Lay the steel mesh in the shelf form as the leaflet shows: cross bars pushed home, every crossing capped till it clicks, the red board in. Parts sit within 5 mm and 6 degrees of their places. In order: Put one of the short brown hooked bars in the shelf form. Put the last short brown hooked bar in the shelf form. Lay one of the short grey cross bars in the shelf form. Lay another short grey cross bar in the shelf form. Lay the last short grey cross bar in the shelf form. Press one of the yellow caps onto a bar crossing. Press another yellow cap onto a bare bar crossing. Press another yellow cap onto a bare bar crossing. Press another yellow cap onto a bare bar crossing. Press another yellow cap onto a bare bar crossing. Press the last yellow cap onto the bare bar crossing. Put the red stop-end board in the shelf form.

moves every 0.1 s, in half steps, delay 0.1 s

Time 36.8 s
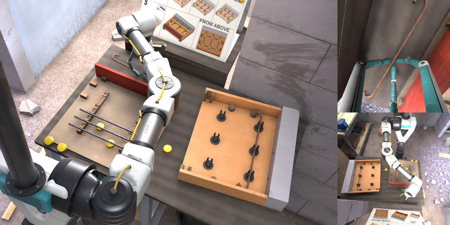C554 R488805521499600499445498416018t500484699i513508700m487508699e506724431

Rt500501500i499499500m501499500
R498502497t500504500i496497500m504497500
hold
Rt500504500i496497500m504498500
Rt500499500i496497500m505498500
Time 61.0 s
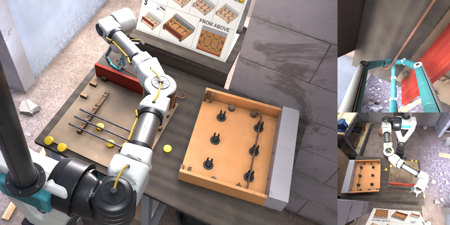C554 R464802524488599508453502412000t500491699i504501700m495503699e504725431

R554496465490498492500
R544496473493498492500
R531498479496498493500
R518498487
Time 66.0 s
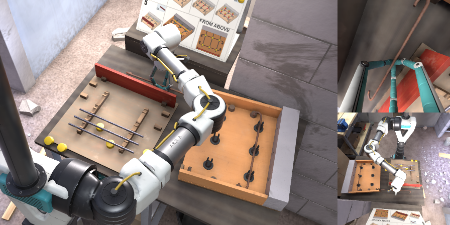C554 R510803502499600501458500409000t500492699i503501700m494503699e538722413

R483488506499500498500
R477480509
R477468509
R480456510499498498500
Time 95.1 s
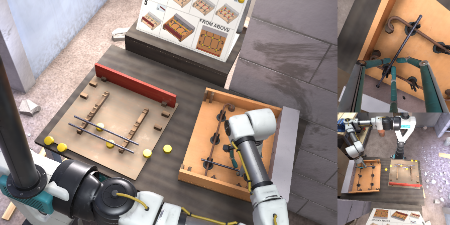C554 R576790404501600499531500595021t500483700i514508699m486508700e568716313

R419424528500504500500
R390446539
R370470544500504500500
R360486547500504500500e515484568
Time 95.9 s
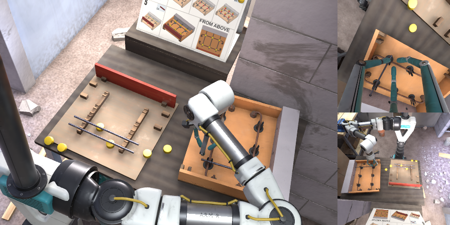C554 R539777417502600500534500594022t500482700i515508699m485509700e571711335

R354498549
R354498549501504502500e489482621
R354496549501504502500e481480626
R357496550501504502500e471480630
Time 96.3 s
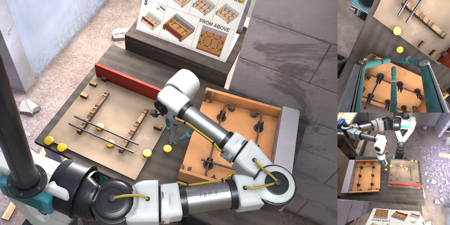C554 R514778426501600499537500593022t500482700i515508699m485509700e570708358

R357498550501504502500e460484634
R357498550501504502500
R354498549501504502500
R355498546501504502500
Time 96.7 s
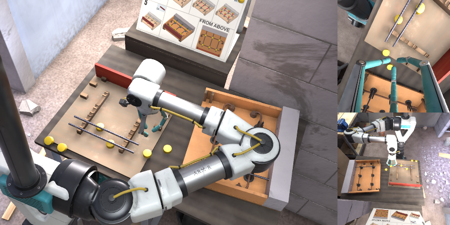C554 R490777435501600499539500592022t500482700i515508699m485509700e560705383

R358506547501504502500
R367516543501504502500e419502610
R391540536501504502500e431514586
R418560527e449530562
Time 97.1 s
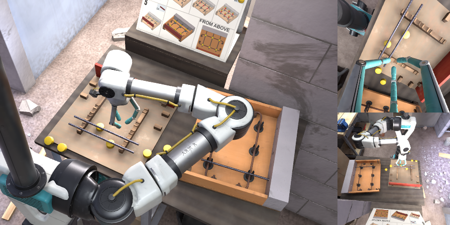C554 R467779442501600499542500591022t500482700i515508699m485509700e546705404

R450566514
R474556507
R489534502
hold
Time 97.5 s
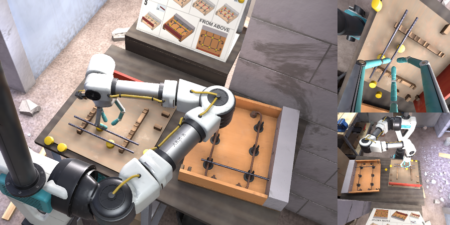C554 R458790445500600499542501591022t500482700i515508699m485509700e541710409

R497504499
hold
hold
hold
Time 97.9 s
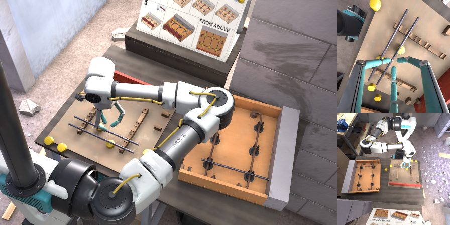C554 R458791445500600500542500591022t500482700i515508699m485509700e542711409

R499508498
R499518498
R497532499500502500500
R497540499
R493540500
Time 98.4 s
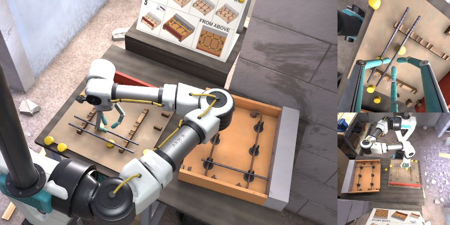C554 R458795445500600500543500590022t500482700i515508699m485509700e542714410

R491534501
R488520503
R489510505
R490502503
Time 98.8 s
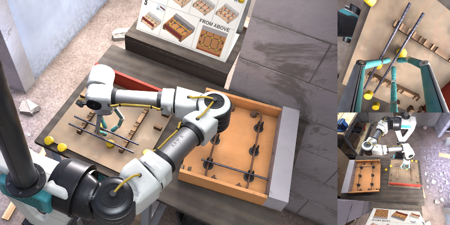C554 R457800446500600500543500590022t500482700i515508699m485509700e540717411

hold
hold
Rt500503500i498499500m503498500
Rt500505500i496498500m505497500
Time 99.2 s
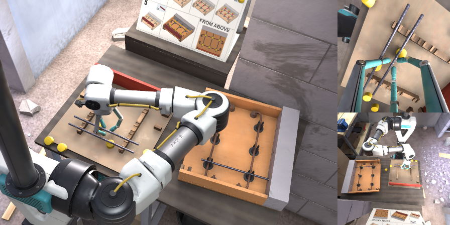C554 R456800446500600500543500590020t500483700i514508699m486508700e540717411

Rt500505500
Rt500505500i496498500m505497500
Rt500505500i496498500m505497500
Rt500506500m505497500
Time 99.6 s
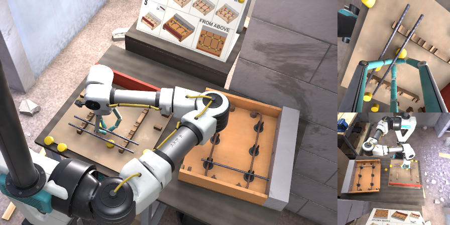C554 R456800446500600500543500590008t500489700i509506699m492505700e540717411

Rt500500499i496498500m505497499
Rt500499499i496497500m505497499
Ri496497500
Ri496497500
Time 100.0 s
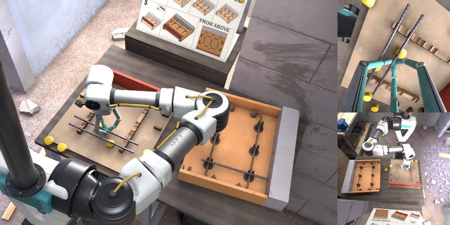C554 R456801446500600500543500590004t500488700i506504700m495503700e540717411

Rt500504499i495497498m505497498
Rt500507498i493496496m508495496
hold
R497488499i493496497
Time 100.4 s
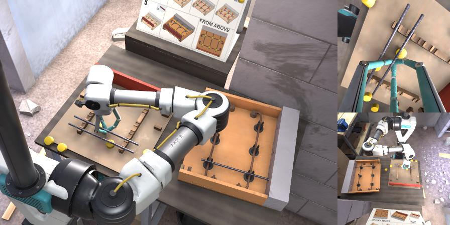C554 R456801446500600500543500590001t500490699i505503699m496502699e540717411

R497468499t500506498
R497438499
R499408498
R510388497
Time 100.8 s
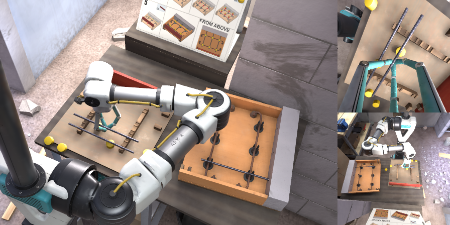C554 R456792446500600500543500590000t500490699i505503699m496502699e540713411

R529384494e527430467
R562400490500498500500
R600428488500496500500
R630458482
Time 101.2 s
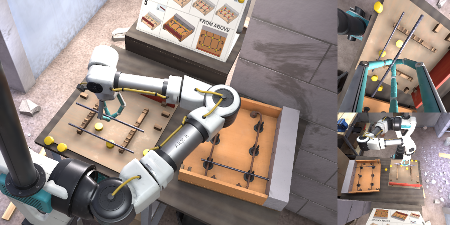C554 R466775445500600500542500591000t500491699i505503699m496502699e547703403

R647480481499496498500
R652492480499494498500
R655496481499494498500e568516377
R655498481499494498500e560514375
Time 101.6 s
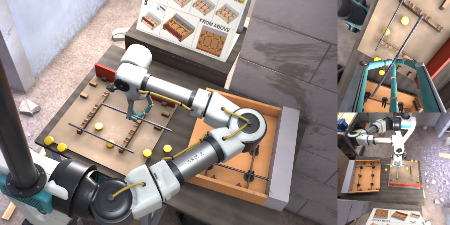C554 R492773442499600500539500592000t500491699i505503699m496502699e561705382

R655498481e548512379
R654498479499496498500
R654498479499494498500
R654498479
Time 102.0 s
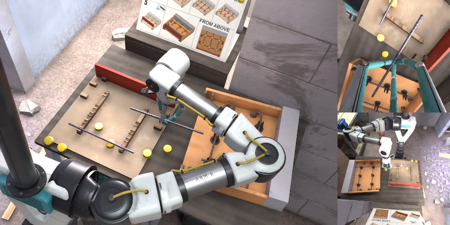C554 R519773439499600500537500593000t500491699i505503699m496502699e568707363

R655496481501494497500
R656496480
R656496480501496497500e509510429
R654498479499496498500e505506443
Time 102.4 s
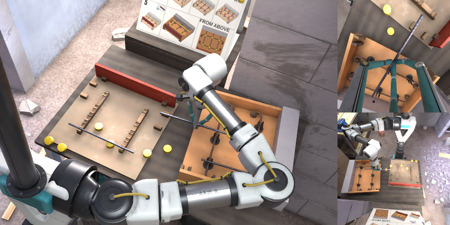C554 R546773436499600500534500594000t500491699i505503699m496502699e571710349

R652500480499494498500e503506451
R637514482e502510461
R614536484501496497500
R580554489
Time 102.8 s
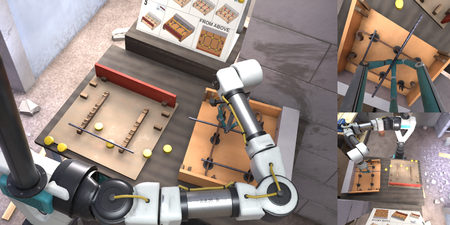C554 R570776434499600500531501595000t500491699i505502699m496502699e572711342

R545556494
R518542496
R503522498
hold
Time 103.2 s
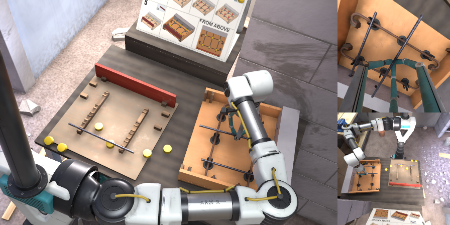C554 R576784433500600500531500595000t500491699i505502699m496502699e572714341

hold
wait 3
R495496499
hold
R496496500
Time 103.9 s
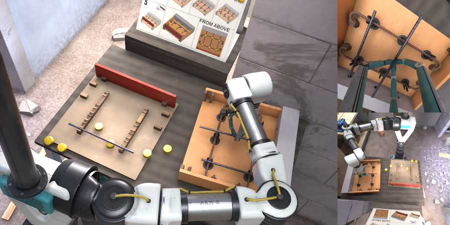C554 R576785433500600500531500595000t500491699i505502699m496502699e572714341

hold
hold
R497504499501498502500
R498512497502498503500
R498524497501498506500
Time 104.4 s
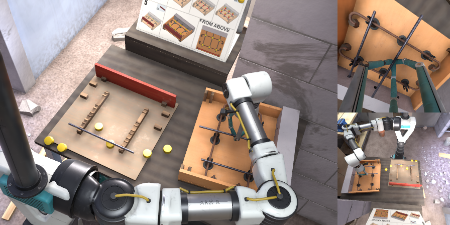C554 R576785433500600500530500595000t500491699i505502699m496502699e572714341

R498532497
R499534498502500503500
R499532498
R499526498
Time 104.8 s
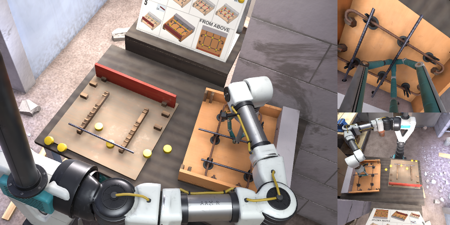C554 R576791433497600501530500595000t500491699i505502699m496502699e572716340

R499516498
R505508497
R512502493
R524498490
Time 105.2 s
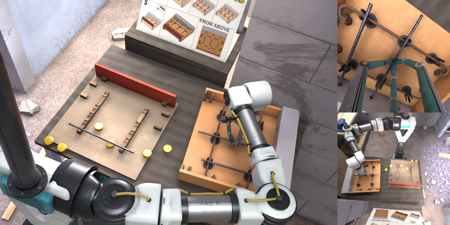C554 R577794433497600501530500595000t500491699i505502699m496502699e572717340

R532496487
R536496485
R534498486
R524498490
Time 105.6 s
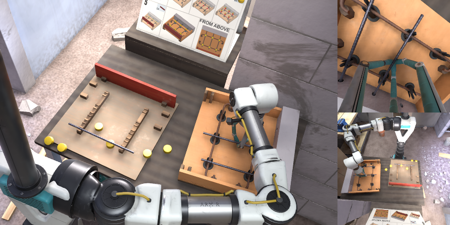C554 R582795431497600501530500595000t500491699i505502699m496502699e572717338

R515498493
hold
R502496499
hold
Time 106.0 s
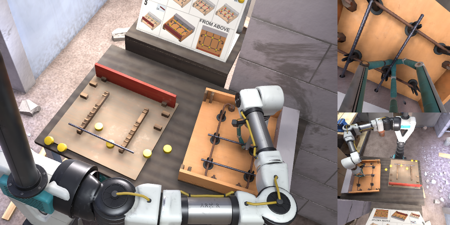C554 R585795430497600501530500595000t500492699i505502699m496502699e572717338

hold
hold
Rt500504499
Rt500501499i497499498m503499498
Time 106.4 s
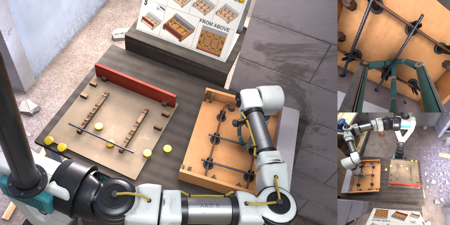C554 R586795430497600501530500595000t500492699i505502699m496502699e572717338

R497494499t500495500i504503500m495503500
R496490498t500492500i509506500m490507500
R495472499t500492501i509506501m490506501
R488452500t500499501i504502501m496503501e500484504
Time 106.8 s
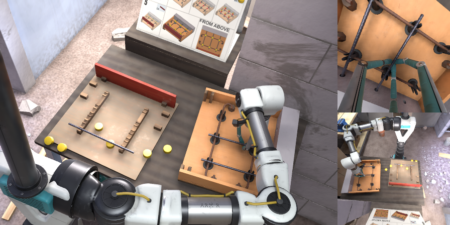C554 R585794430497600501530500595014t500485699i511506699m489506699e572717338

R468426501t500496500i505503500m495503500
R443412502t500496500
R408422502499502498500
R378444507497504499500
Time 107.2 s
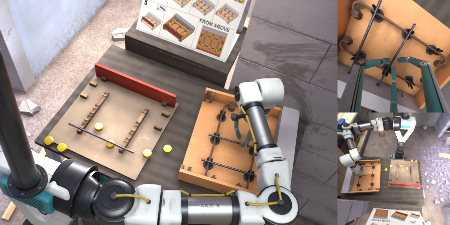C554 R580782430497600502530499595027t500480699i517510699m483510699e572713337

R355470508497506499500
R345486510e500492523
R342494509500504500500e499492533
R339496509500504500500e498490543
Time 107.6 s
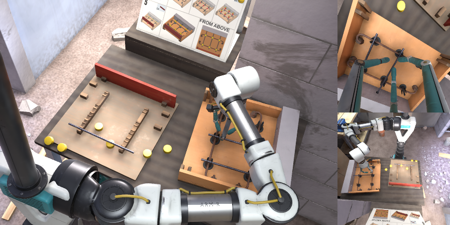C554 R556777432498600501533500594028t500480699i518510699m482510699e572712342

R339498509500506500500e497492553
R339498509e495490564
R341498508498504501500
R341498508498504501500
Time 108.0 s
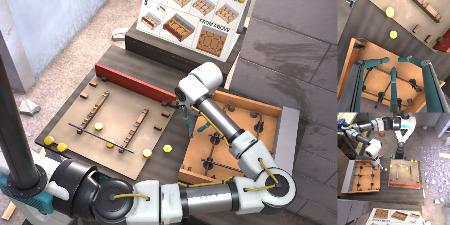C554 R529777433499600501536499593028t500480699i518510699m482510699e571710353

R339498509498506501500
R339498509
R339498509500504500500e462482614
R339498509500504500500
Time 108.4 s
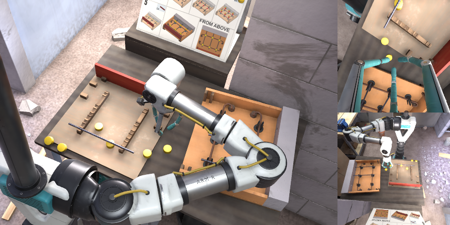C554 R502777435500600500538500592028t500480699i518510699m482510699e565708373

R339498509500506500500
R341498508
R344502508501504502500
R350512507501504502500
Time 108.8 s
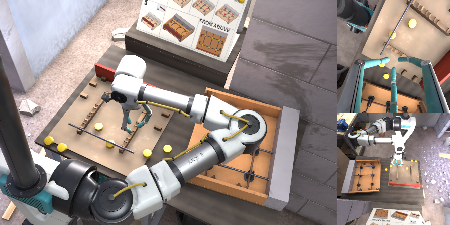C554 R475777437500600500541500591028t500480699i518510699m482510699e553705396

R372534505500504500500e420510595
R400556505
R437564501
R467558499
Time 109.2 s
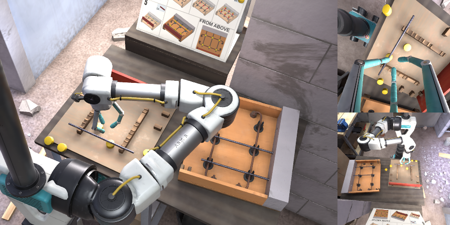C554 R454784438501600500543500591028t500480699i518510699m482510699e540708411

R487536498
R495516499
hold
hold
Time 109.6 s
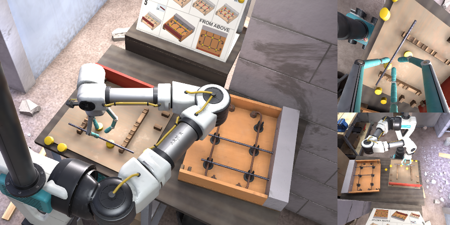C554 R452790438500600500543500590028t500480699i518510699m482510699e539711412

hold
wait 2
R499510498500502500500
R498522497
R498536497
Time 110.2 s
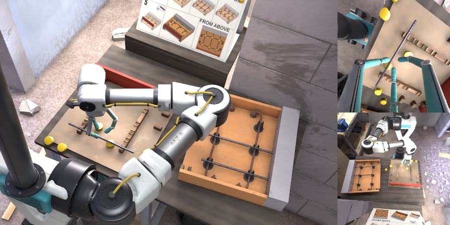C554 R452791438500600500543500590028t500480699i518510699m482510699e539712412

R497542499
R497540499
R497530499
R497518499
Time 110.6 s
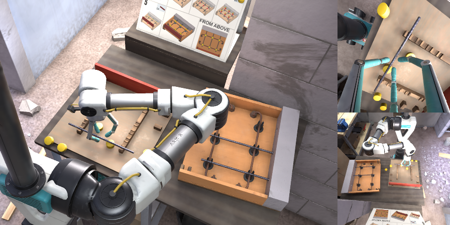C554 R452798438500600500543500590028t500480699i518510699m482510699e539717412

hold
hold
hold
Rt500503500i498499500m502499500
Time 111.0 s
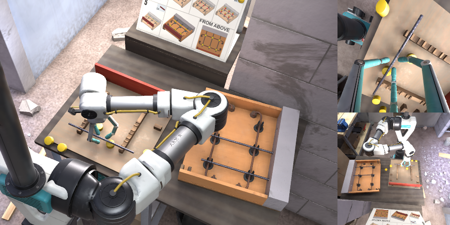C554 R452800438500600500543500590028t500480699i518510699m482510699e539718412

Rt500505500i496498500m504498500
Rt500505500m504498500
Rt500505500i496498500m504498500
Rt500505500i496498500m504498500
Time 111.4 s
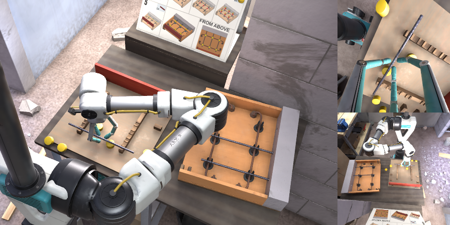C554 R452800438500600500543500590018t500486699i514508699m487508699e539718412

Rt500505500i496498500m504498500
Rt500505500i496498500m504497500
Rt500501500i496497500m504497500
Ri496497500m504497500
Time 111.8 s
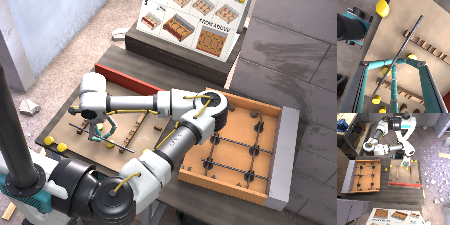C554 R452800438500600500543500590009t500489700i509506700m491506700e539718412

Ri496497500m504497500
Ri495497500m505497500
Rt500501499i495496499m505496499
Rt500505498i496497498m504497498
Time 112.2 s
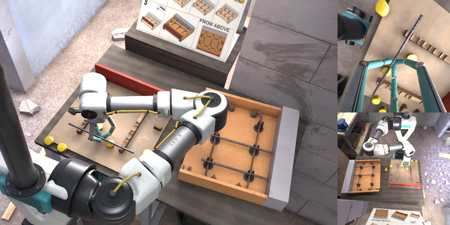C554 R452800438500600500543500590005t500487700i506504700m495504700e539718412

Rt500508497i493495496m507495496
hold
R499488498
R498468497
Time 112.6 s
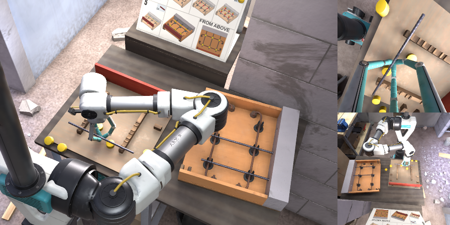C554 R452800438500600500543500590001t500490699i505503699m495503699e539717412

R499438498
R499408498e509442492
R511390503e513426483
R531386505
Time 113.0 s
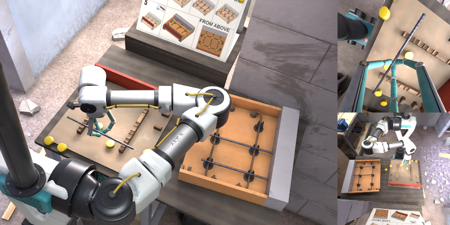C554 R453787438500600500543500590001t500490699i505502699m495503699e540709411

R564402508500498500500
R600432514500496500500
R628462518
R645482522497496499500
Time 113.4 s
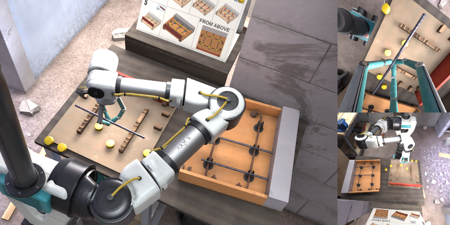C554 R468774440500600501542500591000t500491699i505502699m495502699e550702399

R650492523499496498500
R652496522499494498500
R653498521
R652498522501496497500e545516409
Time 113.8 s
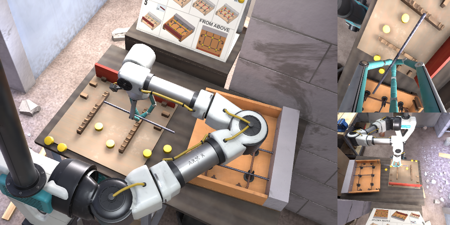C554 R494773444499600500539500592000t500491699i505502699m495502699e561706382

R652498522501496497500e534508421
R652498522501496497500
R653496524499496498500
R652496522499496498500
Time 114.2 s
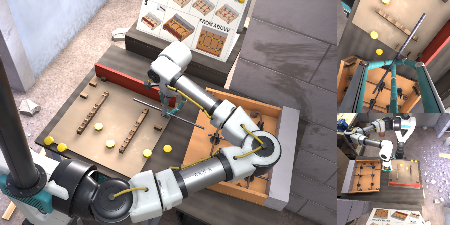C554 R520773449499600500537500593000t500491699i505502699m495502699e566707370

R653498524502494499500
R653498521
R653496521501496497500e506506480
R653496521501496497500e503500489
